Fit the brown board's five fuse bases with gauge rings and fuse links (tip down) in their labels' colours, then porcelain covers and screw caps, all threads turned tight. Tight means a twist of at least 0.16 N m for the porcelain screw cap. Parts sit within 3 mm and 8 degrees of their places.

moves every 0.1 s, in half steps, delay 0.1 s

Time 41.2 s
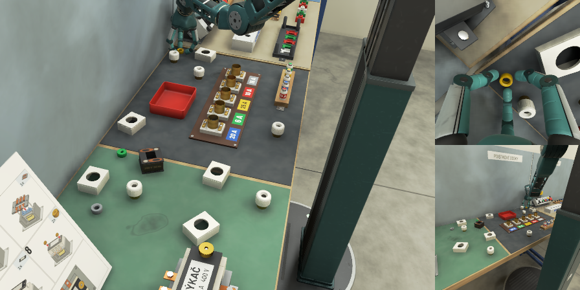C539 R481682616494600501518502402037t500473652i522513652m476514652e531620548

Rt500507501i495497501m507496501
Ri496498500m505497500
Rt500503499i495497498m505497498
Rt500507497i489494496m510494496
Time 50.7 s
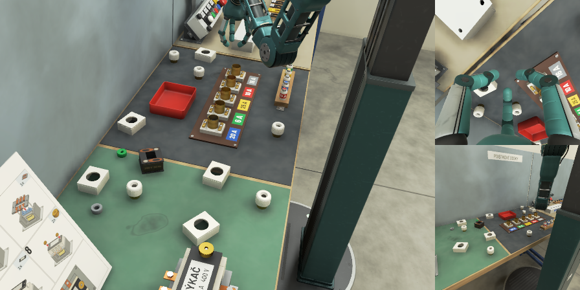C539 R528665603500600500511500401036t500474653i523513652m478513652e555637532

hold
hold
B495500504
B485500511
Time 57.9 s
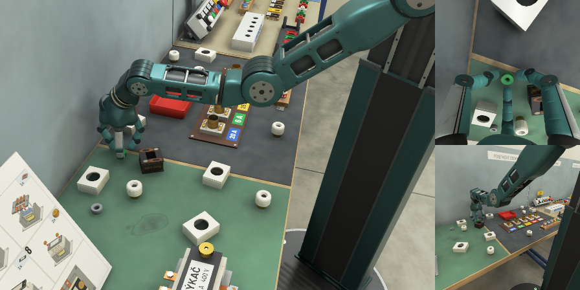C539 R452682466500600500592500460036t500474653i523513652m478513652e533616452

hold
R500502500
hold
Rt500499500m499501500
Rt500503500i498499500m502499500
Rt500505500i493496500m507496500
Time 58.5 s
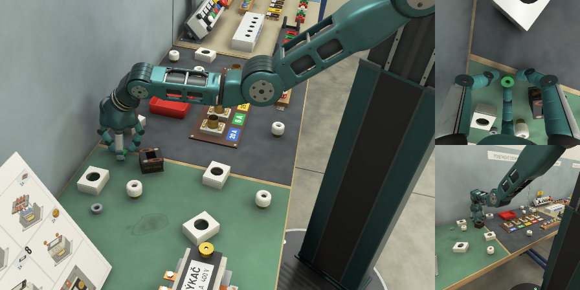C539 R452683466499600500592501460035t500474652i522513652m478513652e533616452

Ri496498500m508495500
Rt500505500i496497500m504498500
Rt500505500i499500500m504498500
Rt500503500m500500501
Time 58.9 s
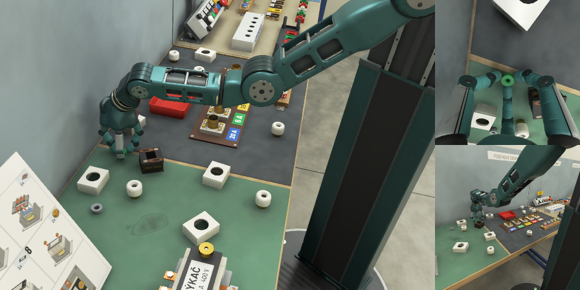C539 R452683466499600500592501460024t500479653i519511653m484509652e533616452

Rt500503498i495497497m504498498
Rt500505497i490494495m508495496
R502500499t500508496i487493494m511494494
R500486500t500507497
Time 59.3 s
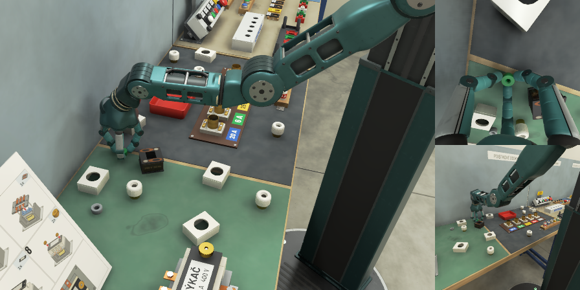C539 R452683466500600500592501460021t500481652i518510652m486508652e534616452

R504470502500502500500m509495496
R521454517500508500500t500504499i492496497m505497498
R543446534500514500500t500504498
R563452549500520500500t500505498i492495496m506497497
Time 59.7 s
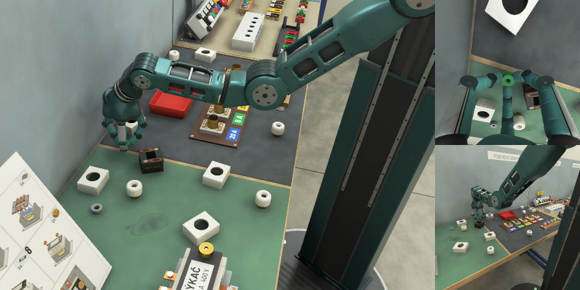C539 R457674470499600500589501455021t500481652i518510652m486508652e538621453

R575466560499522498500t500506497i491494495m507496496
R580476564499524498500t500507497i490494495m508496496
R580482564501526497500i489493495m509495496
R583486564501526497500
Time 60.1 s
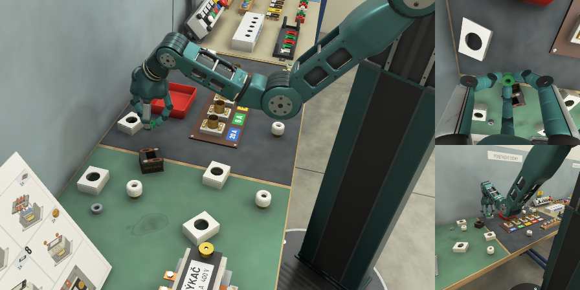C539 R474668483499600500579500439020t500481652i518510652m486508651e550629457

R581486565502526499500
R581486565502526499500
R580486564499526498500
R582488563499526498500
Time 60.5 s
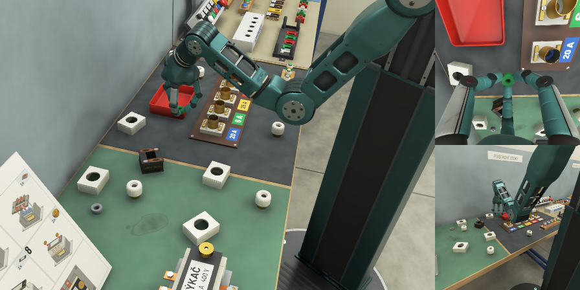C539 R492665497499600500566500425020t500481652i518510652m486508652e559633461

R582488563501526497500
R580490564501524497500
R576494562502524499500
R564506551502520499500t500504498i493495496m505498497
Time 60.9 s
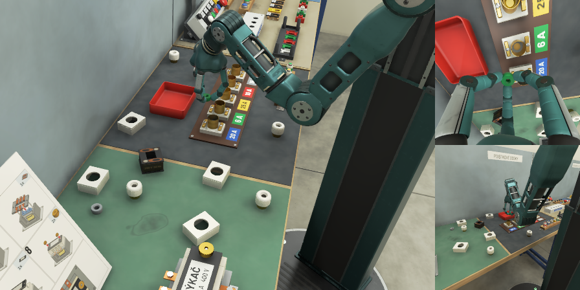C539 R509663511500600500550500414020t500481652i518510652m486508652e567636464

R548514538500516500500i493495496m505498497
R526518521i493495496m506498497
R510518508i493495497
R501512502501500497500
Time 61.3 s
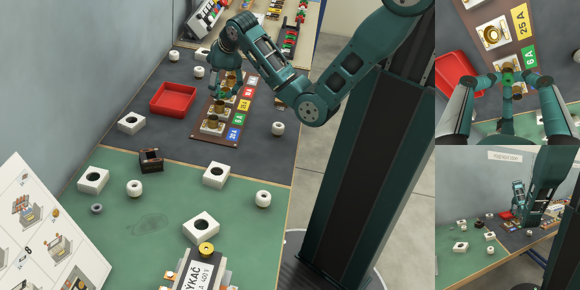C539 R516666517500600500544500410021t500481652i518510652m486508651e571637464

hold
hold
hold
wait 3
R498506497501500502500i493494497m506498498
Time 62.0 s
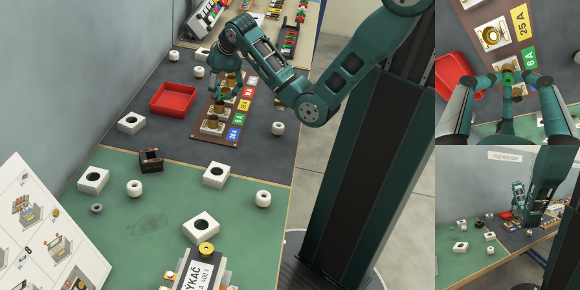C539 R516667517501600500544500410021t500481652i518510652m486508651e571637465

R495512496i493494497
R498516497i493494496m506498497
R500516500t500504499i493494496
R500512500i493494496
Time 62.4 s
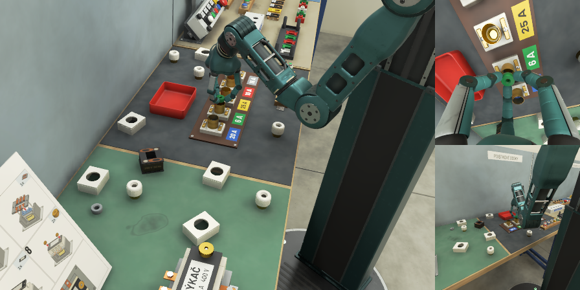C539 R515669516500600500544500410021t500481652i518510652m486508651e572638463

R500506500i493494497m506498498
R500502500i493494497m506498498
Ri493494497m506498498
R500500500i493494496m506498497
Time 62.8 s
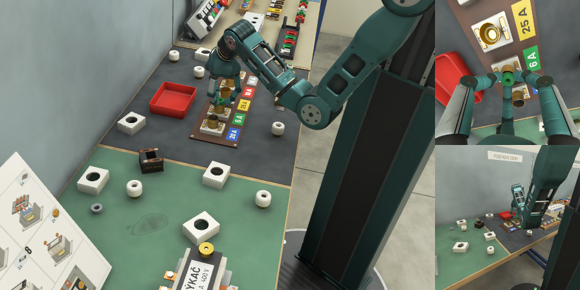C539 R515671516500600500544500410021t500481652i518510652m485508652e572638463

Ri493494496m506498497
Rt500503498i494496497m504498498
Rt500501499i498499499m501499499
R500500500500498500500t500499500i501500500m499500500
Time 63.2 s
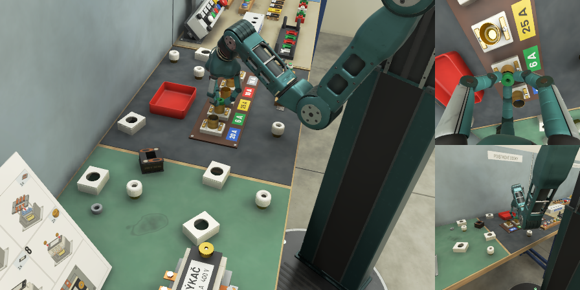C539 R515671516500600500544500410021t500480652i518510652m485508651e572638463

Rt500499500i501501500m499501500
R500500500500502500500t500498500i502501500m498501500
R500498500t500497500i502501500m498501500
R499494498t500495500i504502500m494503500
